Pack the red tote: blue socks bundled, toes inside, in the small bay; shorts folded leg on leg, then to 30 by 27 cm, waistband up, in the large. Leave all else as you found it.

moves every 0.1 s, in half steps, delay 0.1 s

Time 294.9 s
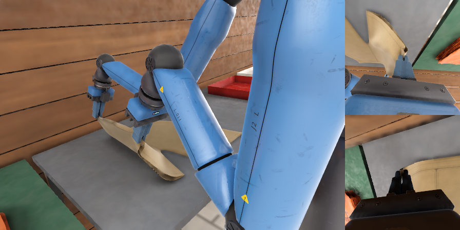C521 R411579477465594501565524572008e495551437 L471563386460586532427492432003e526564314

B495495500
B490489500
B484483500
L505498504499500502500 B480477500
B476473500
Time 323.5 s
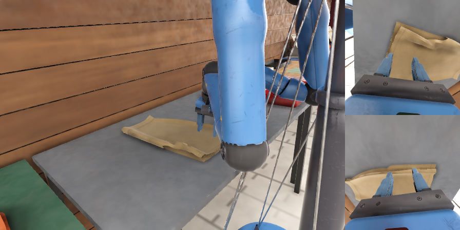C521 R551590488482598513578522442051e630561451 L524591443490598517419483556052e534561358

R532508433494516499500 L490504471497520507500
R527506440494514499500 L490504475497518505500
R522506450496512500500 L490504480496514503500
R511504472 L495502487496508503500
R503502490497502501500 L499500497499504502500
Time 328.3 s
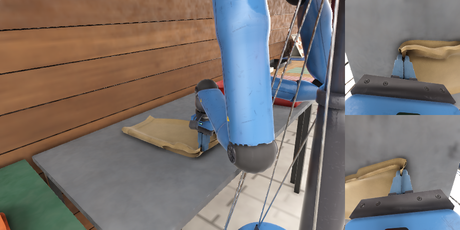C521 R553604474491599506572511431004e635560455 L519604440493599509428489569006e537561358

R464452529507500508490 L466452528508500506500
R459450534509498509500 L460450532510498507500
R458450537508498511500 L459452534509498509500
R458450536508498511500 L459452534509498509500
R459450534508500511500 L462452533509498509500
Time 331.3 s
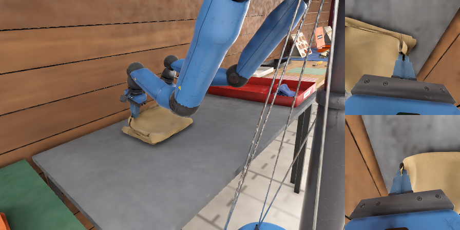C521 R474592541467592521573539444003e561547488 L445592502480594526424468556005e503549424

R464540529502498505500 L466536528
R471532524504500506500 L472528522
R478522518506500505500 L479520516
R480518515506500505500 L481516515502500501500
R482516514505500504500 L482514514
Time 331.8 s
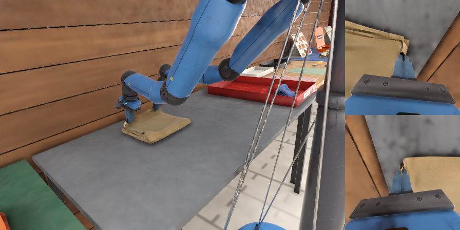C521 R466601548463590524572543445003e555541493 L437601509480595525423469556005e497542431

R489510508503500504500 L489510508502500501500
R496502505
L500500500
hold
hold
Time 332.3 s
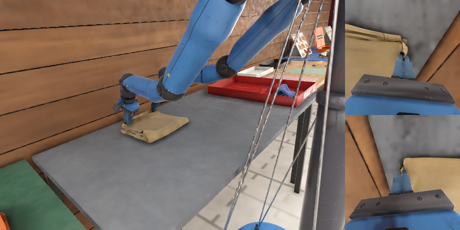C521 R464602549462589525571546446003e554540493 L435602510480594526423468556005e496541432

hold
R500500500500500500514 L500500500500500500513
hold
R500500500
hold
hold
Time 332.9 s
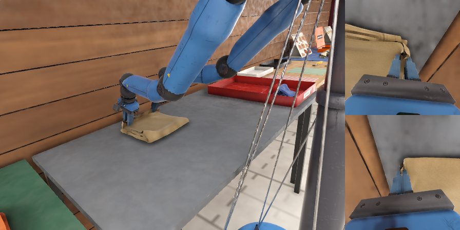C521 R464602549462589525571546446007e554540493 L435602510480594526423468556018e496541432

hold
hold
hold
R500500500502500501500 L499500502
R493500505505500504500 L493500505504500502500
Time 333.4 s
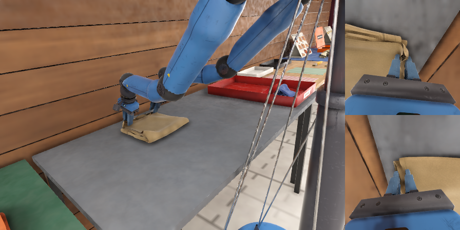C521 R464602549462589525571546446017e554540493 L435603510480594526423468556018e496541432

R484502510505500507500 L486500511506500505500
R481502513506500510500 L482502514508500506500
R482502514506500510500 L482502514510500507500
R482504514508500511500 L482500514509500509500
R483500512506500510500 L483498512507500508500
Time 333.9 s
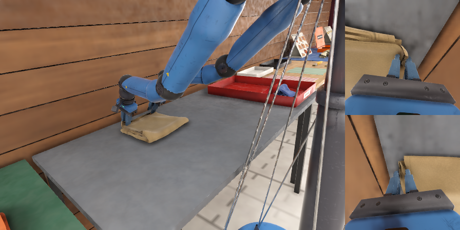C521 R459603552455584530567554449017e553538494 L431603514475591532425461553018e495540432

R490482506 L489484508
R496464505498500499500 L496468505
R499458502495500496500 L499458502499500497500
R499460502495500496500 L500462500
R500476500497500496500 L498476499
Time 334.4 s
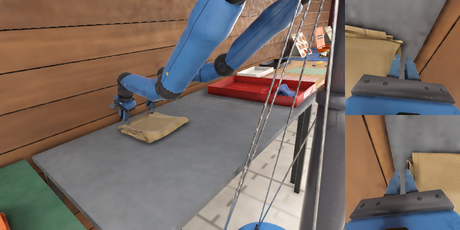C521 R457596554454584530566555449017e552537495 L429596515474590534426459553018e494540432

hold
R498498499
hold
hold
hold
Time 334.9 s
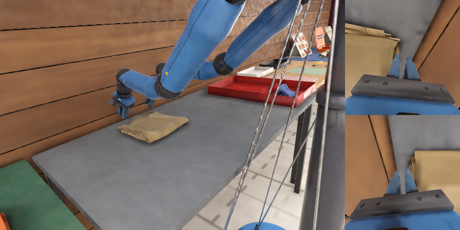C521 R457595554455584529567554448017e551537495 L429595515474590534426459553018e494539432

R522488482496500494500 L519488483495500497500
R542476463491502487500 L537476465490502493500
R550474455490502484500 L545472457488502492500
R550472455491502482500 L548472456488500492500
R550474455491502482500 L547474458488500492500
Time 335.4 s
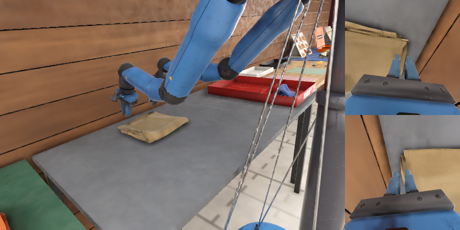C521 R467589545465590524571543445017e556543491 L438589507479594527424467556018e498545428

R549476457490502484540 L545476457486502491540
R554488453489500486540 L549486453487502494540
R558498448491500487540 L556498447491500496540
R560504445493500488540 L560502445492500494538
R560502445493500488540 L560502445492500494500
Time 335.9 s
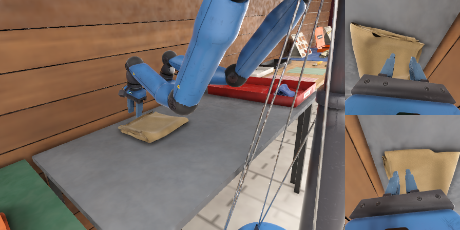C521 R482586532476596517576529441034e563550485 L452586494484597518423476559055e506552420

R562504445493500488530 L560504445491500496500
R562504445492500489500 L560504445491500496500
R559504446492500489500 L558504444492500494500
R555504451493500488500 L554502448494500495500
R535502468 L535502468
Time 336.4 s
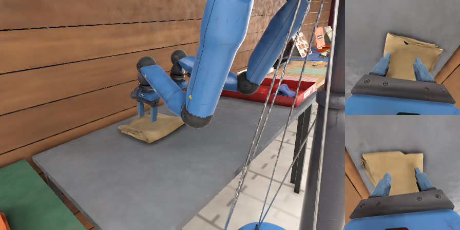C521 R497587518486598511578517440064e573556478 L467587479488599512422483561064e515559410

R513502486497500496500
R501502498 L500500500498500499500
hold
hold
hold
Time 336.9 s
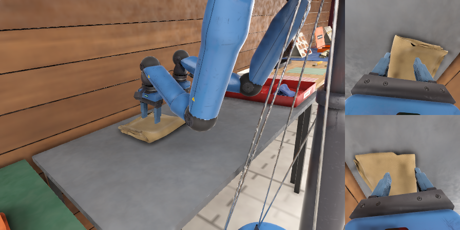C521 R499587516488599509578515440064e574556477 L469587477489599511422484561064e516559409

hold
hold
hold
R501500498
L500500500
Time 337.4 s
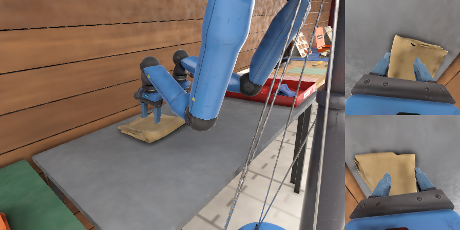C521 R499587516488599509578516440064e574556477 L469587477489599511422484561064e516559409

hold
hold
R509520491501504503484 L507522495501502503484
R518542482503506504500 L512544488500504504500
R524552478503506504500 L515550483500506504500
R520548481503506504500 L514546485502506505500
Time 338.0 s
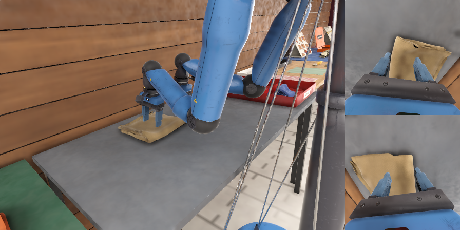C521 R501593513486598511576517438059e580559474 L470593476487599511424483562064e519561404

R512540488 L509542491
R504532495 L503534499
R500534500 L499534502
R500538500 L500536500
R500534500 L501534498
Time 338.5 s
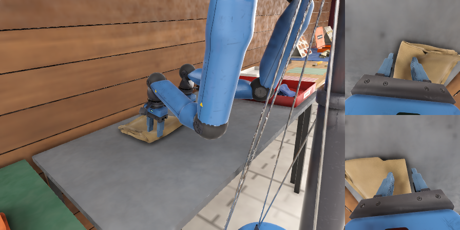C521 R504604511486598512575519436048e584561471 L472604474485598512425481564048e522562400

R501526498 L501526498
R501514498 L500514500
R499504502500500500492 L500504500500500500492
R496500505 L496500505
R492498507500500500484 L492500507500500500484
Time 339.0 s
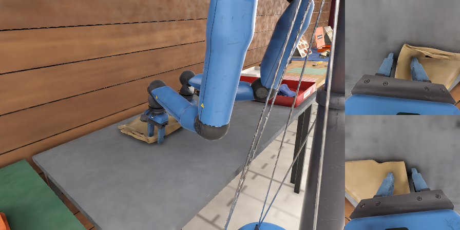C521 R503609511486598512575519436048e584561471 L472609474485598512425481564046e522562400

R491498509 L489498508
R490498511500500500484 L489498508500500500490
R489498510 L489498508500500500490
R489498508500500500490 L489500508500500500490
R489498508500500500490 L489500510
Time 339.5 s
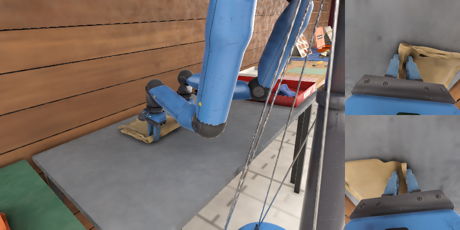C521 R501608514485598512575519436017e581560473 L469608476485598512426481564017e520561403

R491500509 L489500510
R494500508
hold
hold
R500500500500500500493 L498502499500500500492
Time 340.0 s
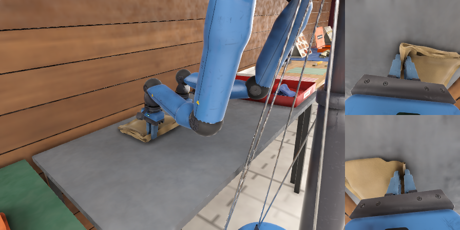C521 R499608515485598512575519436015e580559474 L467608478485598512426481564015e519561404

R500500500500500500493 L498502499500500500493
R500502500500500500495 L497502501500500500493
R499504502501500498495
L498506499498500499495
hold
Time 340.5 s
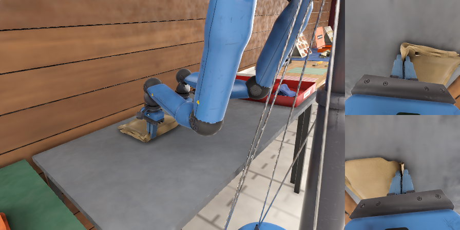C521 R499607515485598512575519436008e579559474 L467607478485598513426480564008e519561405

hold
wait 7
R500502500 L502504496
R500490500e503484499 L502492496e502484496
R500472500e503466499 L501474498e501466498
R500456500e500458500 L500456500e500456500
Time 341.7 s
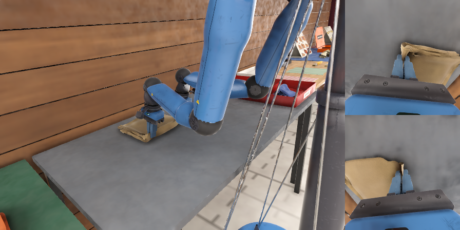C521 R499605515486598512575519436007e579555474 L467605478486598512426481564007e519557404

R503446499e500458500 L500444500e500458500
R503452499e500458500 L501450498e500458500
R500458500e500458500 L501458498e501458498
R500458500e500458500 L500460500e501460498
R500460500e500460500 L500460500e501460498
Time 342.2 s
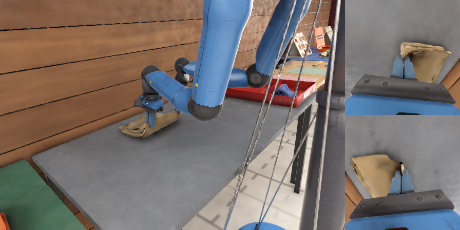C521 R499592515486598512575519436007e579544474 L467592478486598512426481564007e519546405

R500470500e503460499 L500470500e502460496
Re503474499 Le502476496
L501498498
hold
hold
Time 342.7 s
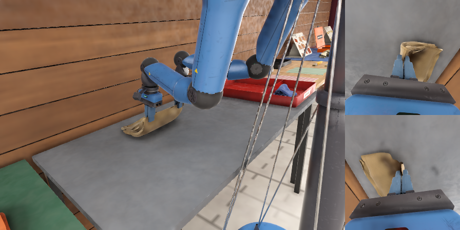C521 R499588515486598512575519436007e579539474 L467588478486598512426481564007e519540404

hold
hold
R497470505501500503500 L496468505504498502500
R493442510503500504500 L492440507505498504500
R490430511503500504500 L491432509503498504500
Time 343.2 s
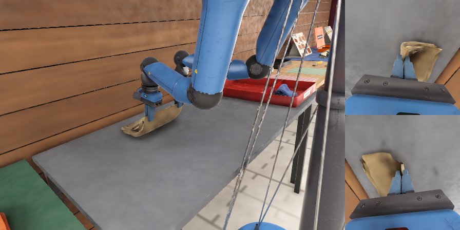C521 R498583516485598513575520436007e578538475 L467583479485598514425479563007e518540405

R490432511503500504500 L491434509504500502500
R489432513503500504500 L490432511505500503500
R490434511505498504500 L491432509505498504500
R495436506507498508500 L497436505505498507500
R501438503508498511500 L504438502509498509500
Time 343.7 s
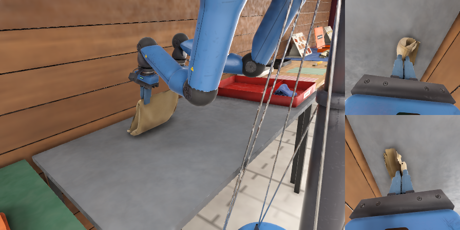C521 R496565519480597516574525438007e575536477 L464565482481597518425474562007e516539409

R506440501508498511500 L505438498511498510500
R505438503510500511500 L505438498510498511500
R504438502510500511500 L504438500510498511500
R505442503510498511500 L508442502510500511500
R513458511507498508500 L514458509509500509500
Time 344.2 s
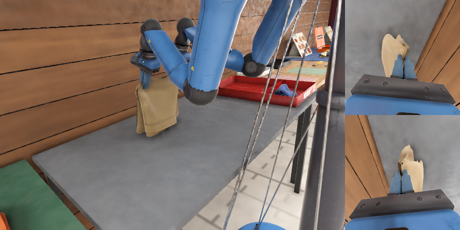C521 R497548519470592524571538442006e576537476 L466548482472592527428462557007e517539409

R521476517505498504500 L523476513506498505500
R529482523505498504500 L533480520505498503500
R535478528505498504500 L537478524505498503500
R539476530505498504500 L541476526507498503500
R541474531504498506500 L544474528507498503500
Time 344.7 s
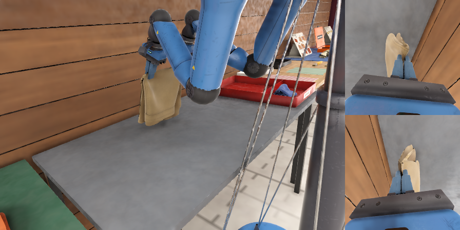C521 R504541525465589527571545445006e580538478 L473541487468589532429455554007e520538412

R541474531504498506500 L545472526507498503500
R541474531506498505500 L545474526509498504500
R540476528506498505500 L541476526508498506500
R538476527505498504500 L537476524506498505500
R531480524503498504500 L534478521505498503500
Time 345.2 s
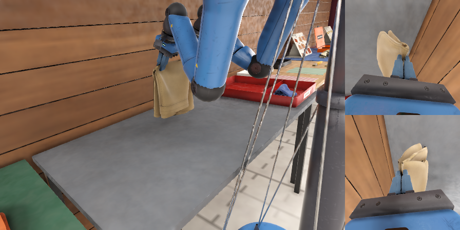C521 R515535533459586530569551449006e584539480 L485535494464585537430449549007e524538416

R524484520503498504500 L527482517505500503500
R514490511 L514490509
hold
hold
hold
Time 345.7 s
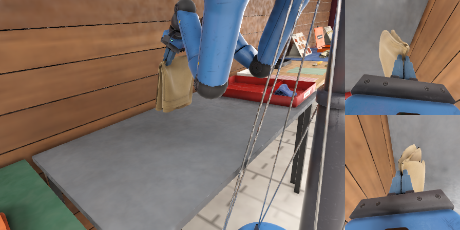C521 R519532537457585530569553450006e586539481 L490532497463584539430447547007e525537417

hold
hold
hold
hold
L501498498
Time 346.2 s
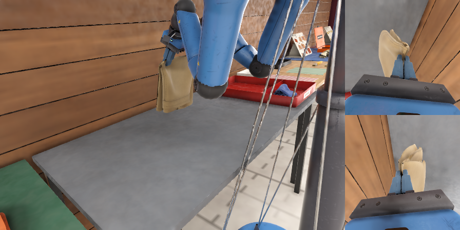C521 R519532537457585530569553450006e586539481 L490532497463584539430447547007e525537417

hold
hold
hold
hold
hold
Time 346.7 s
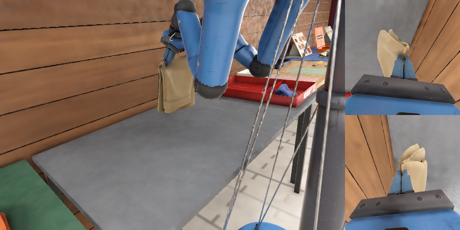C521 R519532537457585531569553450006e586539481 L490532497463584539430447547007e525537417

hold
hold
hold
hold
hold
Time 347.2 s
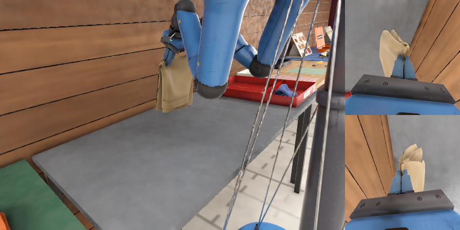C521 R519532537457585531569553450006e586539481 L490532497463584539430447547007e525537417

B500497500
B500491499
B500485498
B501480497
B501475496
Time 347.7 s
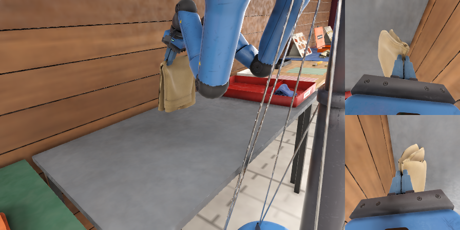C521 R522532540457585531569553450006e590539485 L493532500463584540430447548007e529537422

B501469496
B500465496
B500461495
B501457494
B501453493
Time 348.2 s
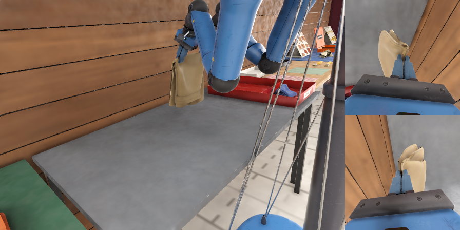C521 R537532555458585532568553449006e605539500 L508532516464584540431447549007e543537437

B501449493
B501446493
B501443493
B501442492
B501441492
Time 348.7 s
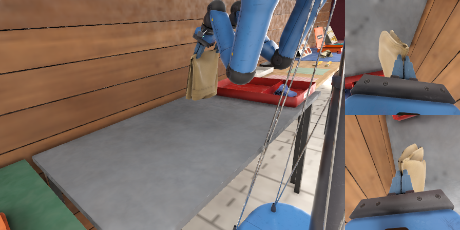C521 R562532578459585533566553447006e628539521 L531532540465584541432447551007e564537460

B501439492
B501438492
B501438491
B501439491
B501440492
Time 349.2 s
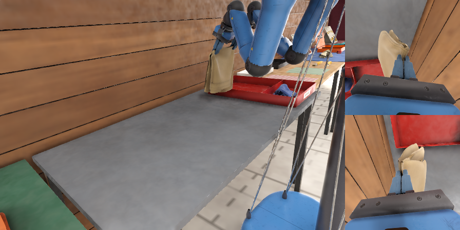C521 R591532603460585534564553445006e655539544 L559532566466584542434447553007e589537486

B501442492
B501443492
B501445493
B501448494
B501452493
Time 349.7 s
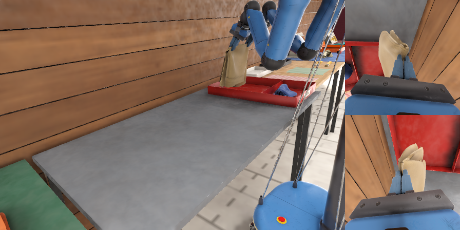C521 R618532625461585535563553443006e680539565 L585532590467584543436447555007e613537508

B501456494
B501459494
B500463495
B500468496
B501473497
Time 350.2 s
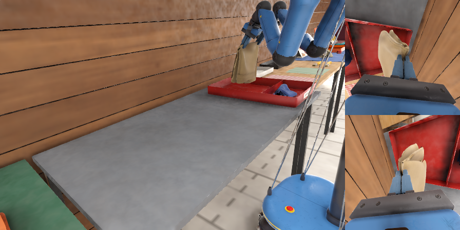C521 R638532641461585536562553441006e698539578 L605532606468584544437447556007e630537523

B501478497
B500483497
B500489498
B500495499
hold
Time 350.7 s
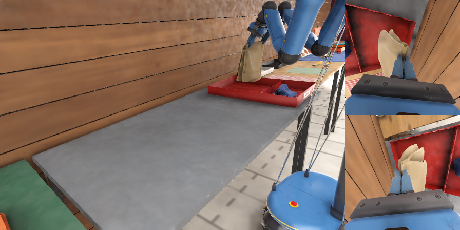C521 R647532648462585536561553441006e705539583 L613532613468584544437447557007e636537529

hold
hold
hold
hold
hold
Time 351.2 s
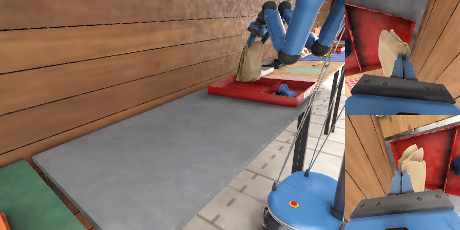C521 R647532648462585536561553441006e705539583 L613532613469584544437447557007e636537529

hold
hold
hold
hold
hold
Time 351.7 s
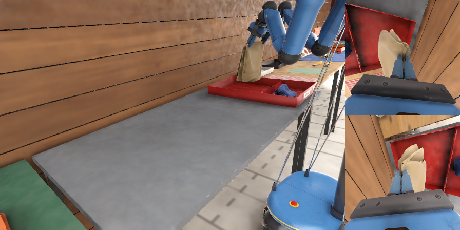C521 R647532648462585536561553441006e705539583 L613532613469584544437447557007e636537529

hold
R508502493 L508502493
R514506485 L514506485500500500500
R520506481 L521506479
R524508478501500498500 L525506476500500500500
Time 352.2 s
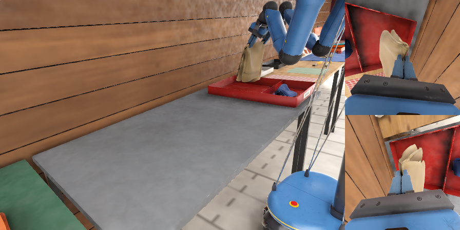C521 R649533646462585536561553441006e707540581 L615533611469584544437447557007e637538526

R527510475499500497500 L526510475
R528510474 L528512474498500499500
R528512474 L529512472
R528512474 L529512472
R528512474498500499500 L529510472
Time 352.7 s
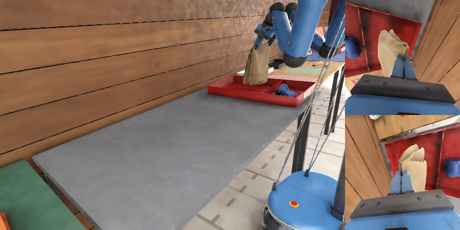C521 R656536639463586536562552441006e714543573 L622536604469585543437448557007e640541519

R528510474 L529510472
R527510475499500497500 L526510475498500499500
R524510478 L522510477
R520508481 L520508481
R517506484 L517506484
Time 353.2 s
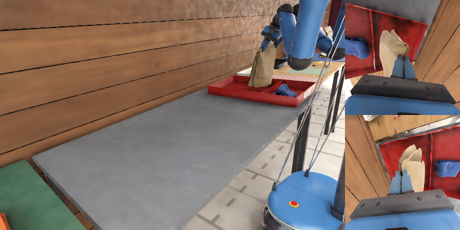C521 R663539632464587535562550440006e720544565 L629539597470585543437449558007e641542512

R511504492 L510504489
hold
hold
hold
R500498500
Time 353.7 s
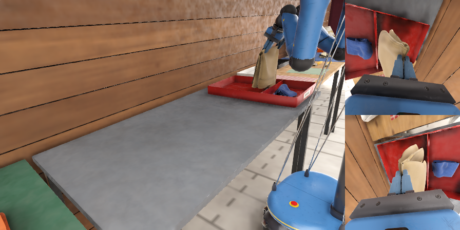C521 R665540631464587535562550440006e721544564 L631540595470585543437449558007e641542511

hold
hold
hold
hold
hold
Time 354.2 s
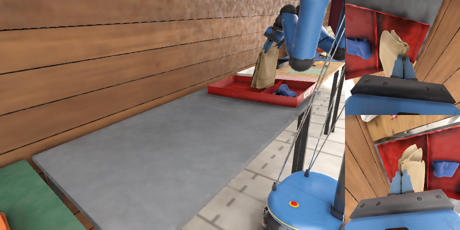C521 R665540631464587535562550440006e721544564 L631540595470585543437449558007e641542511

hold
hold
hold
hold
hold
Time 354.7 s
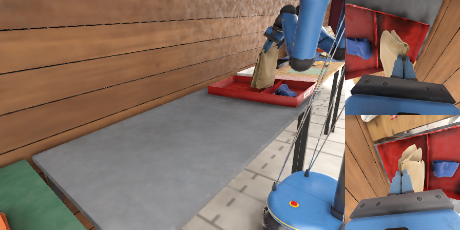C521 R665540631464587535562550440006e721544564 L631540595470585543437449558007e641542511

hold
hold
hold
hold
hold
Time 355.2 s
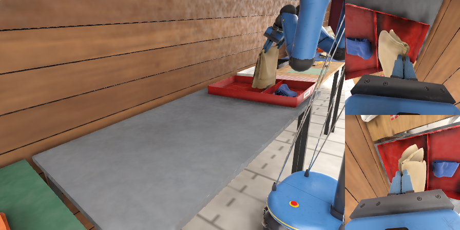C521 R665540631464587535562550440006e721544564 L631540595470585543437449558007e641542511

hold
hold
hold
hold
R495510506500496496500 L500508500500496496500
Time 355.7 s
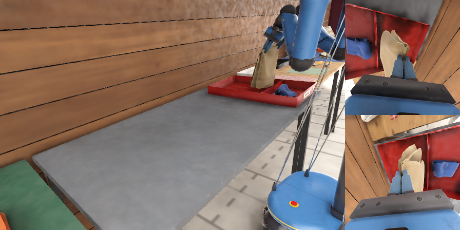C521 R665540631464587535562550440006e721544564 L631540595470585543437449558007e641542511

R488522512498492490500 L501520498498490490500
R484526515498490490500 L500526500496490489500
R484524515498490490500 L500526500496490489500
R484524515498488490500 L500526500497490488500
R482526514498488490500 L499526502499490488500
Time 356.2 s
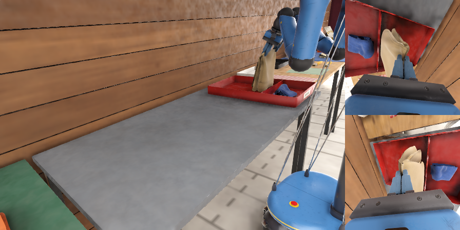C521 R661546634469590530571543445006e718543568 L631546596474589538428456553007e640543510

R482528514498488490500 L499526502498488490500
R481526515498490490500 L497526501496488489500
R481528515498492490500 L495526506496492489500
R483528516497494492500 L491528509495494491500
R483528516495494491500 L489528510495496491500
